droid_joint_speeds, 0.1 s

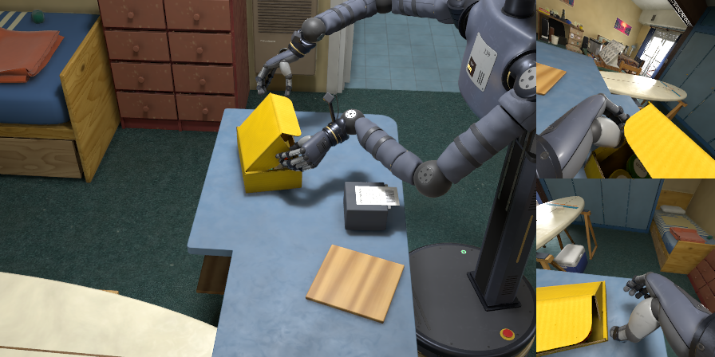R joints 62 60 -68 98 53 -55 83, 626 -288 163, 16 45 -88, 87 -48 -9, 70, tips 15 4 124, 21 90 125, 4 89 126, -12 90 121, -28 92 108. L joints 43 3 -70 79 -30 -87 155, 646 -17 119, 84 -30 -45, -37 -93 -7, 0, tips 14 -41 124, 22 -54 126, 3 -52 125, -12 -44 119, -27 -50 110. Torso joints 751. Base. Camera 879 1428 1236, -10 -77 -63, -99 15 -2

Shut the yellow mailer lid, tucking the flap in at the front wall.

[0.43, -0.25, -0.23, -0.32, 0.43, -0.37, -0.85, 0.27, 0.000, 0.000, 0.000, 0.000, 0.000, 0.000, 0.000, 0.000, 0.000, 0.000, 0.000, 0.000, 0.000, 0.000, 0.000, 0.00, 0.00, 0.00, 0.00, 0.00, 0.00, 0.00, 1.00, 0.000, 0.000, 0.000, 0.000, 0.000, 0.000, 0.000, 0.000, 0.000, 0.000, 0.000, 0.000, 0.000, 0.000, 0.000, -0.001, 0.000, 0.000, 0.00]
